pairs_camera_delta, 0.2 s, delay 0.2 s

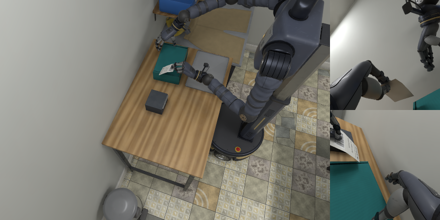R 11 -419 1416, -7 49 87, -91 32 -25, 96, tips 15 -12 123, 21 105 124, 4 106 125, -12 107 122, -28 105 102. L 52 -259 1297, -90 -5 43, 35 51 78, 0, tips 15 -40 124, 24 -50 126, 6 -53 125, -10 -43 56, -22 -42 51. Base. Camera 1217, -1 -46 -89

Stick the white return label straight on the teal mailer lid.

R: position x=+0 y=+0 z=+0 thumb thumb_x=+0 thumb_y=+0 thumb_z=+0 middle middle_x=+0 middle_y=+0 middle_z=+0 ring ring_x=+0 ring_y=+0 ring_z=+0 little little_x=+0 little_y=+0 little_z=+0 | L: position x=+8 y=-28 z=+17 rotation rx=+0.3 ry=-0.6 rz=-0.4 thumb thumb_x=+3 thumb_y=-8 thumb_z=-3 index index_x=-1 index_y=+6 index_z=-2 middle middle_x=+0 middle_y=+4 middle_z=-2 ring ring_x=+0 ring_y=+0 ring_z=+0 little little_x=+1 little_y=+1 little_z=+1 | base forward=+0 left=+0 turn_left=+0.0
